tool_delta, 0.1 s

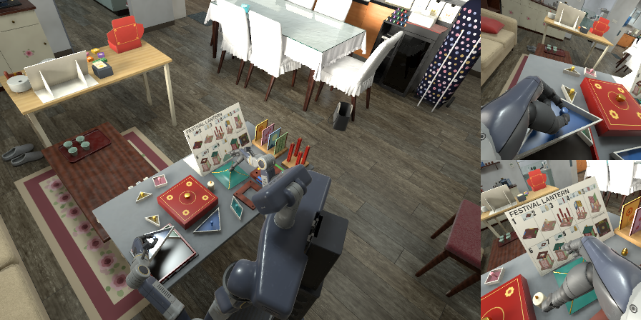R 8 1109 1037, -77 64 -1, -1 1 100, 96, tips 15 -12 123, 21 106 124, 4 106 125, -13 107 122, -28 104 102. L -325 1194 625, 42 58 70, 85 0 -52, 2, tips 15 -34 124, 16 -58 126, 7 -45 63, -10 -42 56, -22 -42 51. Base. Camera 1315, 4 73 69, 100 -5 0

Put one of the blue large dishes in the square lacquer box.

R500500500t500500500 L484539501484501510498t503485495i503515494m500501500r500500500l500500500 B500500500
